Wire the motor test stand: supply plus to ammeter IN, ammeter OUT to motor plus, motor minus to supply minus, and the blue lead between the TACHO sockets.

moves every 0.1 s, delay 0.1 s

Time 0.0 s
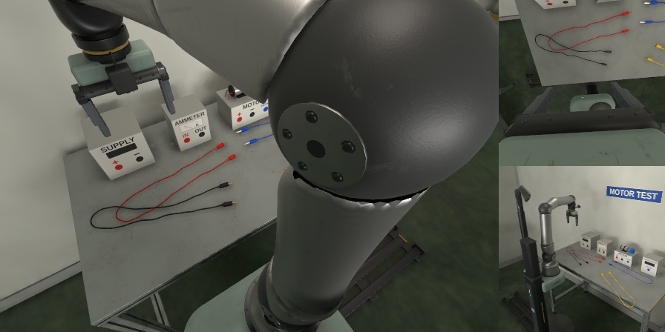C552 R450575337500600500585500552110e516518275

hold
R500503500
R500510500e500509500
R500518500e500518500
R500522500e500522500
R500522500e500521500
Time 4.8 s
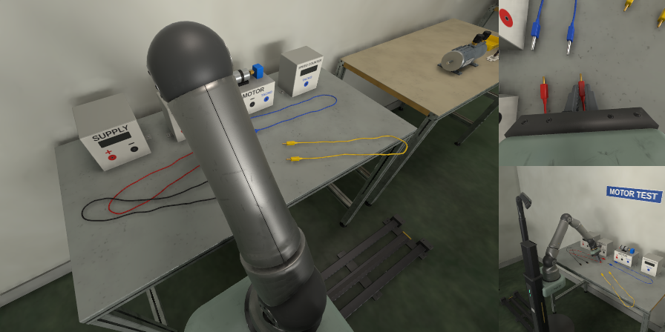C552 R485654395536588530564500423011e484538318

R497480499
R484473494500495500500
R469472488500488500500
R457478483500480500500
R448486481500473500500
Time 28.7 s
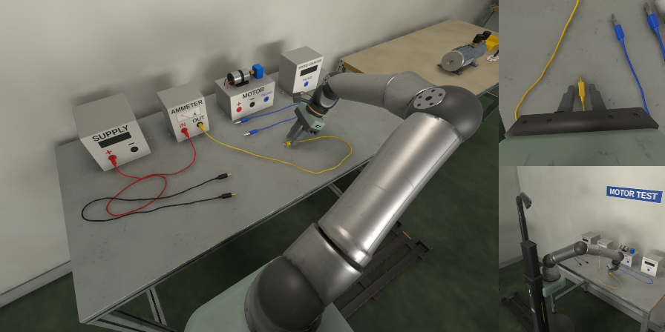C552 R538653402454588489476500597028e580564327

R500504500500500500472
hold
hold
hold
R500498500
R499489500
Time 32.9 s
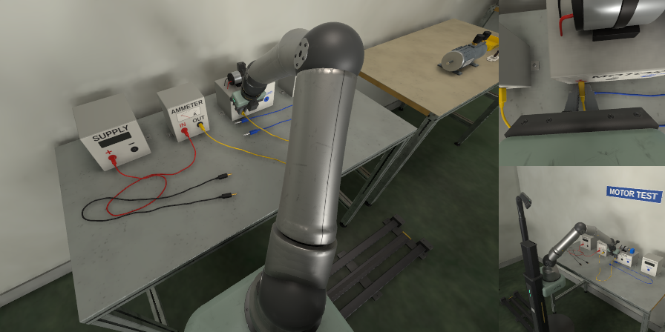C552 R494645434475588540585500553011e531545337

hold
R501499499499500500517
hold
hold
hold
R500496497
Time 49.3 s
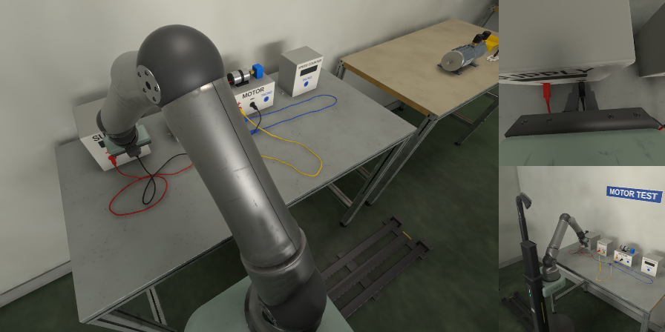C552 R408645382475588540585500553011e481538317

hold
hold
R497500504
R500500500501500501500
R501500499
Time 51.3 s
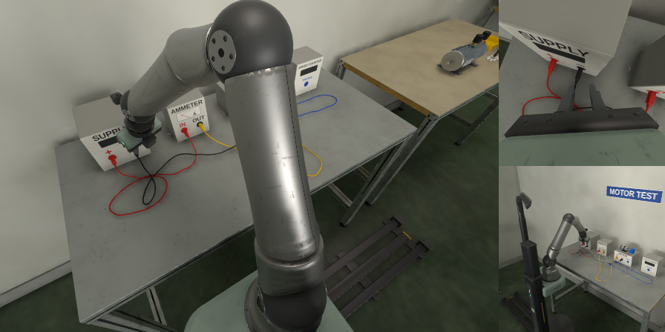C552 R418635377459588522547500588028e509535325

R515496495499468500500e547524535
R516496496500468501500
R517497495500468501500
R517498495500468500500
R517499496500469500500
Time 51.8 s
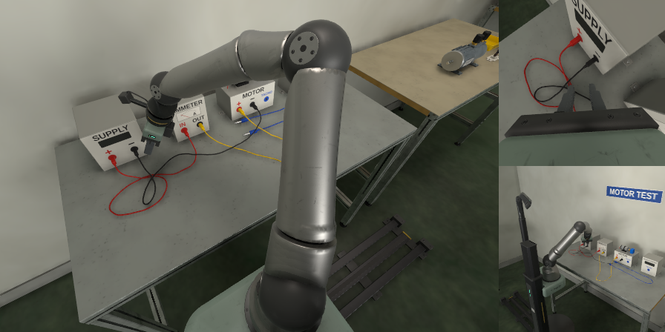C552 R427633374453588494488500599028e531549341

R516502496500472500500
R516505496500477500500
R513508497500485500500
R508510498499492500500
R504509499
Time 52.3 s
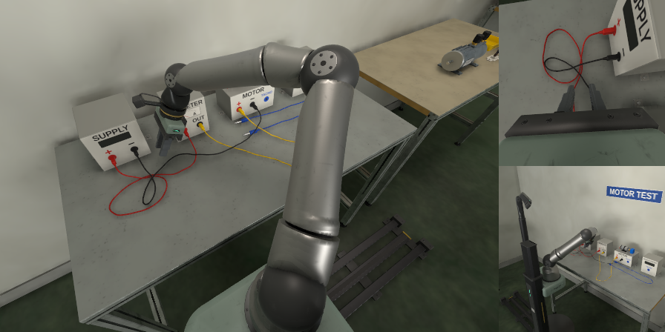C552 R435635372459588476449499586028e537559348

hold
hold
hold
hold
B500495500
B500487500
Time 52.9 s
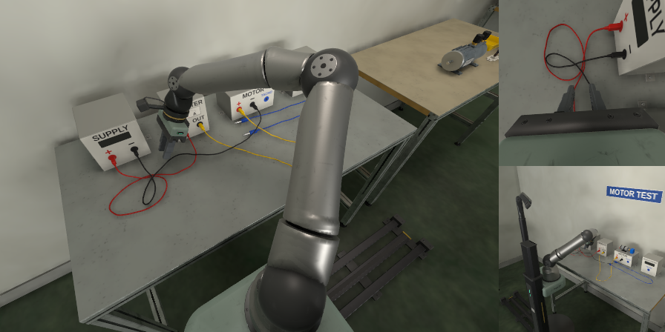C552 R436637372460588475448500585028e538559349

B500476500
B500467500
B500459500
B500452500
B500445500
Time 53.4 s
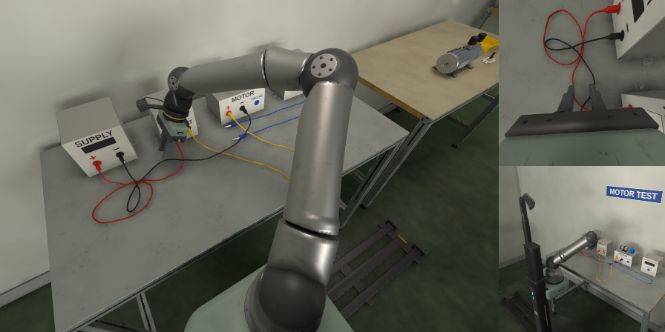C552 R436637372460588475448500585028e540559350

B501440499
B501436499
R500501501 B500433500
B500432500
B500432500
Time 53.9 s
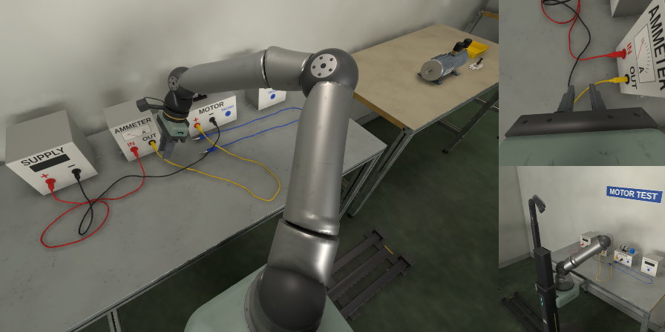C552 R436637372460588475448500585028e540559351

B500434499
B501436499
B501440500
B500446500
B500453500
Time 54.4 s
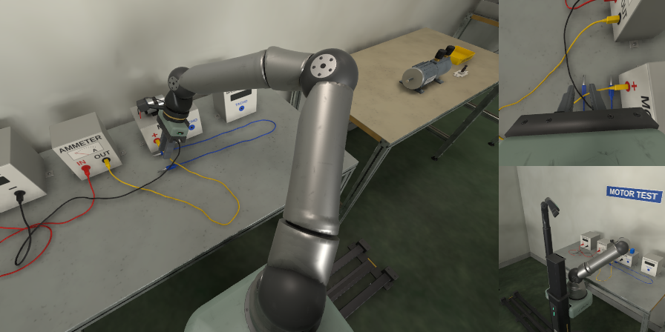C552 R436637372460588475448500585028e539559350

B500460500
B500468500
B500477500
B500487500
hold
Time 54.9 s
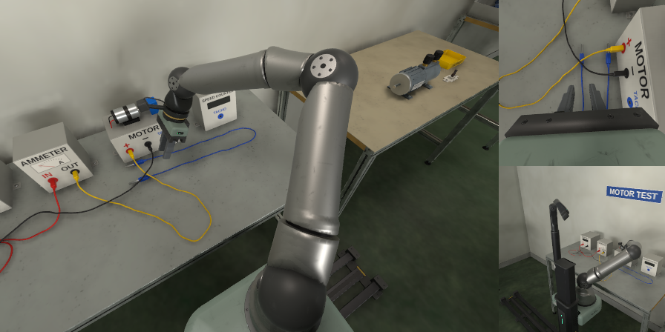C552 R436637372460588475448500585028e537559349

hold
hold
hold
hold
R499511499
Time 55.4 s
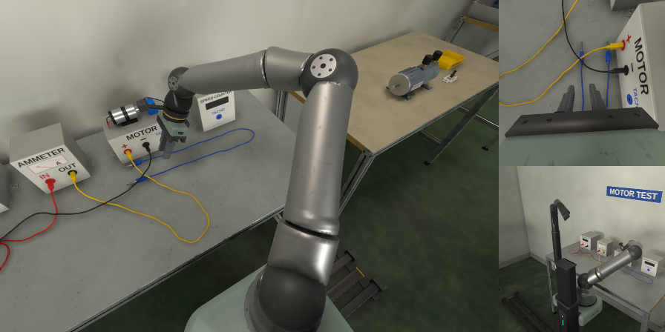C552 R436637372460588475448500585028e537559349

R497524497
R496531497
R497532497
R499527499
R500518500
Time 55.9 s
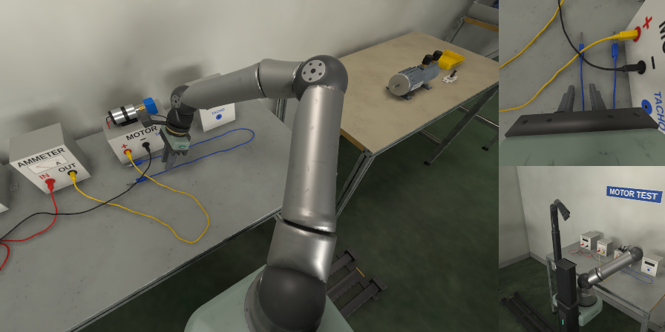C552 R434652371460588475448500585028e535565353

R500509500
R500503500
hold
R500500500500500500472
hold
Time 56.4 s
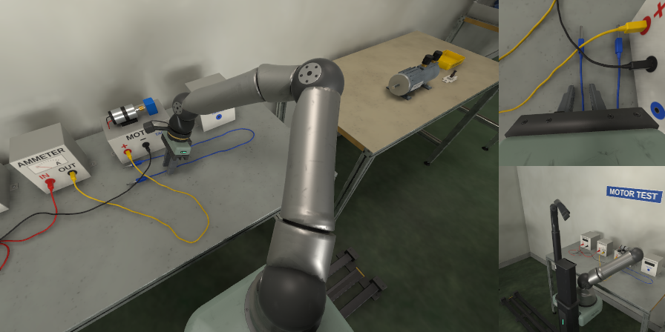C552 R434654371460588475448500585013e534566354

hold
hold
R502499501
R508497504
R516495508
R526496513500502500500
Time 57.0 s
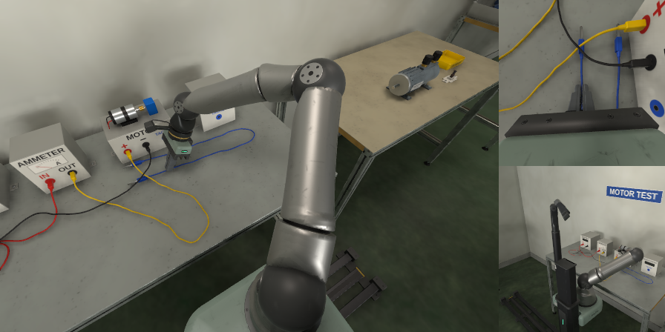C552 R437653372460588475448500585002e537566353

R532498517500504500500
R532500516500505500500
R527502514500504500500e521503495
R519502510500502500500
R512502506
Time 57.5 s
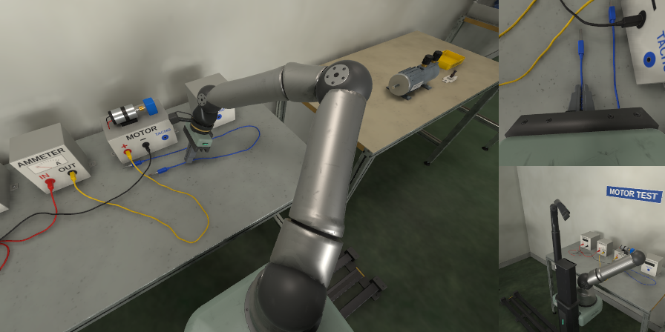C552 R452653380458588478453500588002e549566350

R506501503
hold
hold
hold
hold
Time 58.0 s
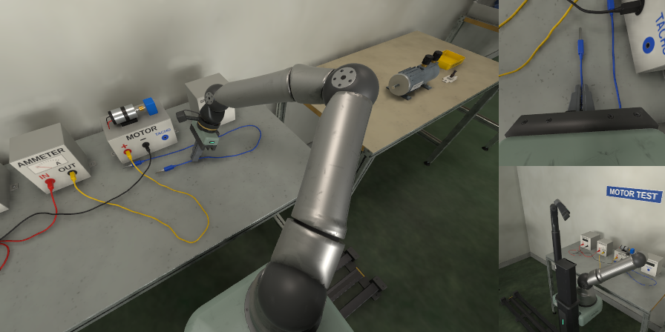C552 R454653381458588478453500589002e550567350

R500500500500501500526
hold
hold
hold
R500498500
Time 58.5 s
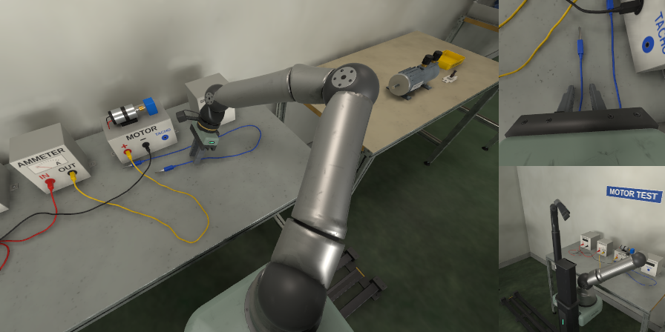C552 R454653381458588478454500589028e550566350

R498489499
R493480496
R478475490
R464477484
R461485482
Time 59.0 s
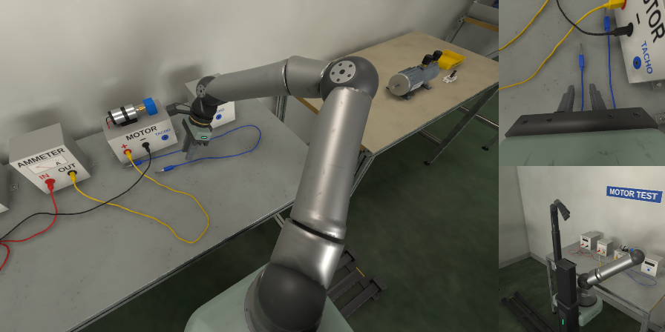C552 R446644377458588478454500589028e544561348

R466495484
R478504490
R489509495
R497507499
R499503500
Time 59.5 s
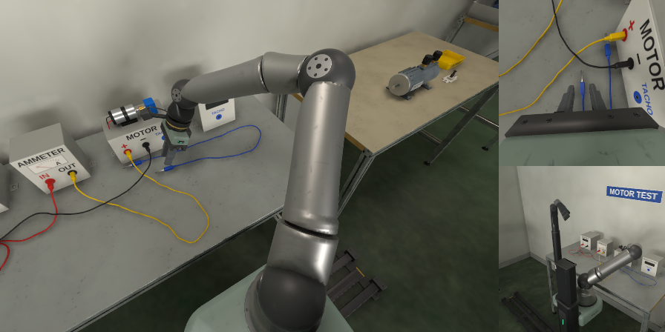C552 R435645372458588478454500589028e536560349

R500501500
hold
hold
hold
R500511500500502500500
R500521500500504500500
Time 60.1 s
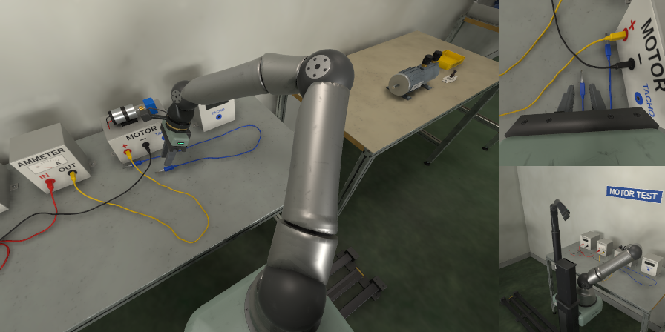C552 R435647373458588479455500589028e536560350

R499521500e499509506
R499515499
R500509499
R500504500500500500472
hold
